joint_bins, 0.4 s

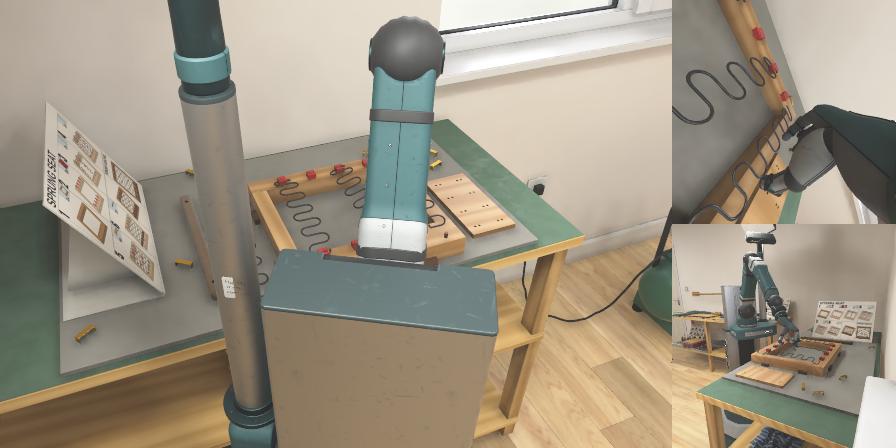R joints -1 17 120 2 -41, 593 0 111, 19 -39 -90, 84 54 -5, 42, tips 15 8 124, 15 85 125, 6 44 74. Torso joints 569. Base. Camera -540 -33 830, 78 14 -61, 17 -99 -1

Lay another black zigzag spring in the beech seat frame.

129 127 132 118 136 112 128 128 128 128 128 128 128 128 128 128 128 128 128
